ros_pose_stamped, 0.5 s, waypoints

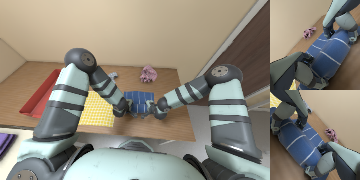R 401 -57 14, 0 12 -99, 98 18 3, 45, tips 13 11 104, 17 70 105, 3 67 105, -11 63 102. L 398 60 15, 1 -12 -99, -99 11 -3, 54, tips 13 -3 104, 17 -69 105, 3 -68 105, -11 -66 103. Base. Head 5 55. Camera 126 6 641, 57 5 -82, 9 -100 0
right_pose: {position: {x: 0.4012, y: -0.0570, z: 0.0142}, orientation: {x: -0.637, y: -0.769, z: -0.049, w: 0.038}}
right_gripper: {position: 0.0450}
right_thumb: {thumb_x: 0.0128, thumb_y: 0.0112, thumb_z: 0.1043}
right_index: {index_x: 0.0173, index_y: 0.0704, index_z: 0.1053}
right_middle: {middle_x: 0.0028, middle_y: 0.0673, middle_z: 0.1049}
right_ring: {ring_x: -0.0106, ring_y: 0.0633, ring_z: 0.1023}
left_pose: {position: {x: 0.3980, y: 0.0598, z: 0.0149}, orientation: {x: 0.665, y: -0.745, z: 0.051, w: 0.036}}
left_gripper: {position: 0.0538}
left_thumb: {thumb_x: 0.0134, thumb_y: -0.0026, thumb_z: 0.1043}
left_index: {index_x: 0.0174, index_y: -0.0694, index_z: 0.1051}
left_middle: {middle_x: 0.0030, middle_y: -0.0685, middle_z: 0.1052}
left_ring: {ring_x: -0.0110, ring_y: -0.0659, ring_z: 0.1025}
base: {forward: 0.0000, left: 0.0000, turn_left: 0.000}
head: {pan: 0.088, tilt: 0.961}

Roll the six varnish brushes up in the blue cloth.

right_pose: {position: {x: 0.4014, y: -0.0563, z: 0.0166}, orientation: {x: -0.638, y: -0.767, z: -0.031, w: 0.063}}
right_gripper: {position: 0.0307}
right_thumb: {thumb_x: 0.0139, thumb_y: 0.0288, thumb_z: 0.1015}
right_index: {index_x: 0.0171, index_y: 0.0598, index_z: 0.1044}
right_middle: {middle_x: 0.0033, middle_y: 0.0613, middle_z: 0.1037}
right_ring: {ring_x: -0.0108, ring_y: 0.0610, ring_z: 0.1021}
left_pose: {position: {x: 0.3982, y: 0.0596, z: 0.0163}, orientation: {x: 0.666, y: -0.743, z: 0.033, w: 0.061}}
left_gripper: {position: 0.0394}
left_thumb: {thumb_x: 0.0138, thumb_y: -0.0237, thumb_z: 0.1031}
left_index: {index_x: 0.0175, index_y: -0.0610, index_z: 0.1050}
left_middle: {middle_x: 0.0035, middle_y: -0.0618, middle_z: 0.1042}
left_ring: {ring_x: -0.0106, ring_y: -0.0630, ring_z: 0.1017}
base: {forward: 0.0003, left: 0.0000, turn_left: 0.000}
